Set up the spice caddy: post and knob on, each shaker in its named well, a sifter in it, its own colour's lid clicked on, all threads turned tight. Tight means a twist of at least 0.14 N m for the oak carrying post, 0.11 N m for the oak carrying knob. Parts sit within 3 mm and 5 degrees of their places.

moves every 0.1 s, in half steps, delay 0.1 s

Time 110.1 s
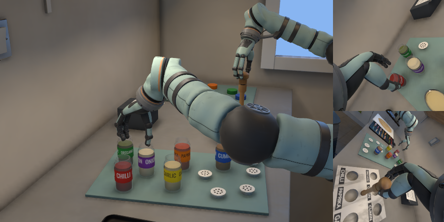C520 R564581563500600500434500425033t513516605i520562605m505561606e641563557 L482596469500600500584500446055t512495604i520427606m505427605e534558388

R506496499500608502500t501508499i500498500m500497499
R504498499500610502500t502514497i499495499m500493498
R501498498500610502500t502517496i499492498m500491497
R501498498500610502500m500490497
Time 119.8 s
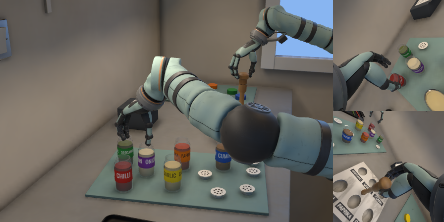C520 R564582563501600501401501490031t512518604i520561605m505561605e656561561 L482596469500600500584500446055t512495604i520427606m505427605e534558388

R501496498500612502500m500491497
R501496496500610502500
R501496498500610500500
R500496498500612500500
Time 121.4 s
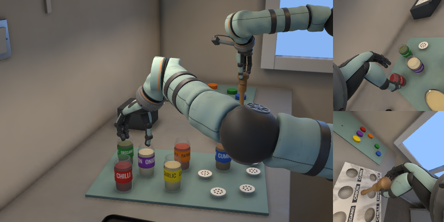C520 R564582563500600500548500588031t512518604i520561605m505561605e628535537 L482596469500600500584500446055t512495604i520427606m505427605e534558388

R503498497500490500500t499498500i500502500m500502500
R504498499500452500500t500498500i500502500m500502500
R502498500500412500500t500498500
R504496499500394500500
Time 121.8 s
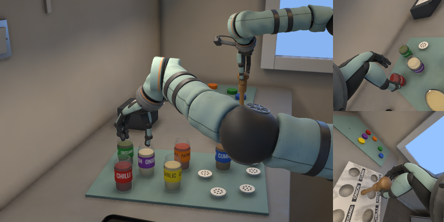C520 R564582563501600500532500595035t512516605i520564605m505564606e632536541 L482596469500600500584500446055t512495604i520427606m505427605e534558388

R504496501498392500500
R504496501498390500500i500499500
R502498500499390502500
R502498500499390502500t501499500i499500500
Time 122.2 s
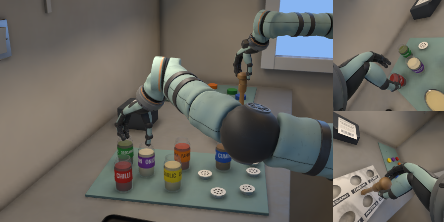C520 R564582563501600500453500588037t512514605i520564605m505565606e650545554 L482596469500600500584500446055t512495604i520427606m505427605e534558388

R502498500500390500500i500501500
R502498500498390500500
R502498500498390500500
R502498500498390500500
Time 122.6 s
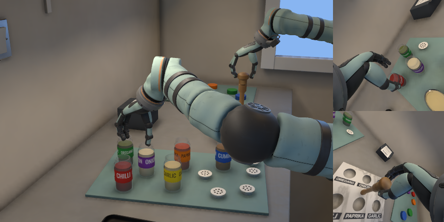C520 R565582563501600501403500524038t512514605i520564605m505565606e659555560 L482596469500600500584500446055t512495604i520427606m505427605e534558388

R500498498498390500500
R500498498498390500500
R501498496500396500500
R501498496500434500500
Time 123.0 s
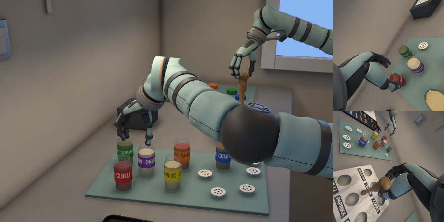C520 R565582563500600500417500445038t512514605i520565605m505565606e649562559 L482596469500600500584500446055t512495604i520427606m505427605e534558388

hold
R503496497502498500500
hold
Rt500503500i500497500m500497500
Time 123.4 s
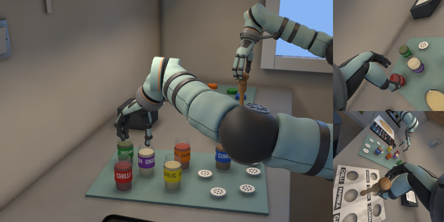C520 R564582563500600500436499423038t512514605i520565605m505565606e640562556 L482596469500600500584500446055t512495604i520427606m505427605e534558388

R503498497500502500500t500505500i500495500m500494500
R503498497500510500500t500505500e503510503
R504496499500548500500t500502500i500495500m500495500e537516517
R504496499500590500500t501506499i499498500m500497499
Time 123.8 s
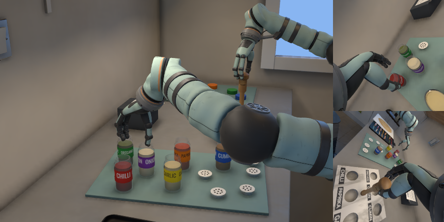C520 R564582563500600500434500425033t512516605i520561605m505561606e642563557 L482596469500600500584500446055t512495604i520427606m505427605e534558388

R504496499500608500500t502513498i499496499m500495498
R504496499500610500500t502518496i499494498m500493497
R503498497500610502500t502516496i499493498m500492497
R501496496500610502500t502516496i499490498m500490497
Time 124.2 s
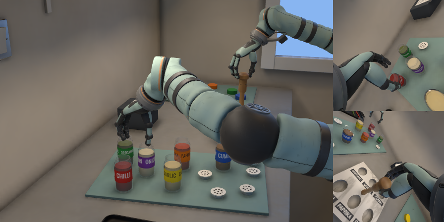C520 R565582563501600500401501490030t512518604i520561605m505561606e656561561 L482596469500600500584500446055t512495604i520427606m505427605e534558388

R501496498500610500500
R501498498500612500500
R501496498502612501500
R501496498502612500500
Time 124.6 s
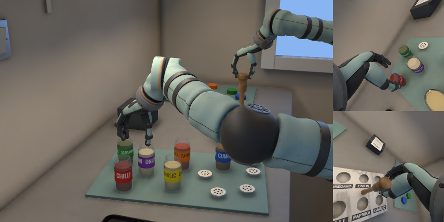C520 R565582563501600499426501567030t512518604i520561605m505561606e655552558 L482596469500600500584500446055t512495604i520427606m505427605e534558388

R501498498502612500500
R501498498502610500500e414444437
R501498498501612498500
R502498500501604498500e409458416
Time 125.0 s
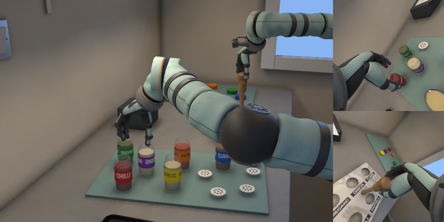C520 R565582563500600499500501600030t512518604i520561605m505561605e640541549 L482596469500600500584500446055t512495604i520427606m505427605e534558388

R502496500502566500500
hold
hold
hold
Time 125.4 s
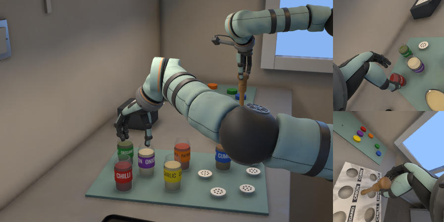C520 R564582563500600499548500588030t512518604i520561605m505561606e629535537 L482596469500600500584500446055t512495604i520427606m505427605e534558388

Rt502513498i499494499m500493498
R503496497502498500500t501504499i500498499m500498499
Rt500499500i500501500m500501500
R502498500500490500500i500501500m500501500
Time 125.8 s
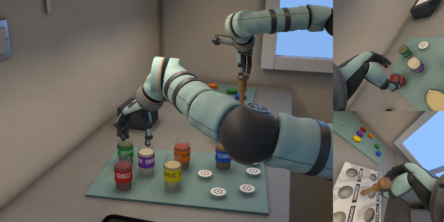C520 R565582563500600500547500588031t512517605i520561605m506561606e629535537 L482596469500600500584500446055t512495604i520427606m505427605e534558388

R502498500498452500500t500498500i500502500m500502500
R504498499498412500500t500498500i500502500m500502500
R504496499500394502500t500498500i500502500m500502500
R504496501500390502500
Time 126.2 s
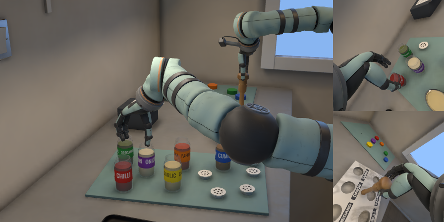C520 R564582563501600499513500599035t512515604i521564605m505564606e637537545 L482596469500600500584500446055t512495604i520427606m505427605e534558388

R504496499500390500500m500501500
R502498500500390500500
R502498500498390500500
R502498500498390500500i499500500
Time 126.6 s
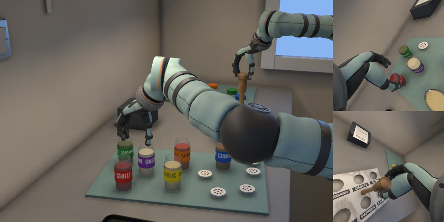C520 R565582563501600501436500576038t512514604i521565605m505565606e653548556 L482596469500600500584500446055t512495604i520427606m505427605e534558388

R502498500498390500500
R502498500498390500500
R502498500498390500500
R500498498498390500500
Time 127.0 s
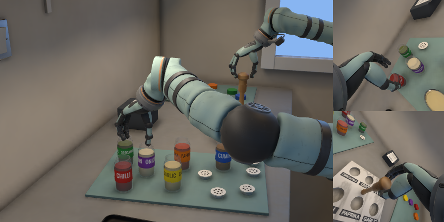C520 R565582563501600501400501504038t512514604i520565605m505565606e659557560 L482596469500600500584500446055t512495604i520427606m505427605e534558388

R500498498498390500500
R501498498500396500500
R501498496500434502500
hold
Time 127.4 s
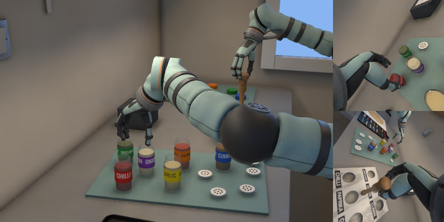C520 R565582563500600500429499430038t512514604i520565605m505565606e644562558 L482596469500600500584500446055t512495604i520427606m505427605e534558388

hold
hold
hold
hold
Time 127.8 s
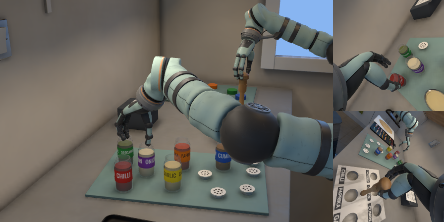C520 R565582563499600500436499423038t512514604i520565605m505565606e641562556 L482596469500600500584500446055t512495604i520427606m505427605e534558388

hold
R501498498
hold
hold
R503498497t500505500i500495500m500494499e489510497
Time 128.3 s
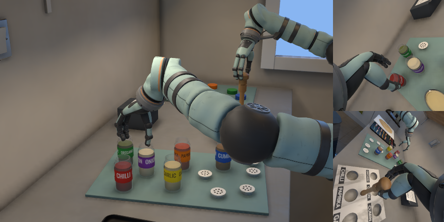C520 R564582563499600500436499423038t512514604i520565605m505565606e641562556 L482596469500600500584500446055t512495604i520427606m505427605e534558388

R503498497500510500500e499516502
R501498498500550498500i500495500m500494500e535516516
R501498498501590498500t501502500i500499500m500499500
R504496499502606500500t502509498i500497499m500497499
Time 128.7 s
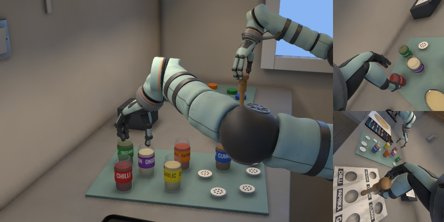C520 R564582563500600500430500429033t512516605i520561605m506561605e644564558 L482596469500600500584500446055t512495604i520427606m505427605e534558388

R506496499500610502500t502516497i499494499m500494498
R503498497500612502500t502517496i499493498m499492497
R501496498500610502500i499491498m499490497
R501496498500610502500
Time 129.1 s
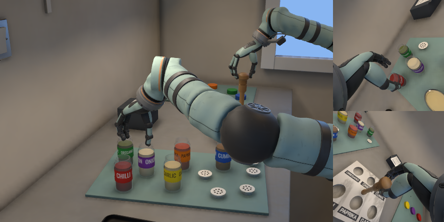C520 R565582563501600500401501511030t512518604i520562605m505562605e658560561 L482596469500600500584500446055t512495604i520427606m505427605e534558388

R501498498500612502500
R501498498500612500500
R501496498502610500500
R501498498502610500500
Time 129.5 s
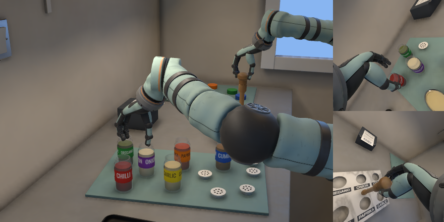C520 R565582563500600499442501581030t512518604i520561605m505561605e652551557 L482596469500600500584500446055t512495604i520427606m505427605e534558388

R501498498502612500500e414444437
R501498498501612498500
R503498497501604498500e413456417
R502496500502564500500
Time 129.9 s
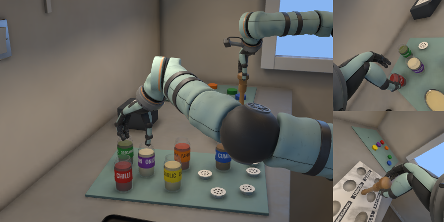C520 R564582563500600499521501598030t512518604i520561605m505561605e635539545 L482596469500600500584500446055t512495604i520427606m505427605e534558388

R502496500502524500500
hold
hold
hold
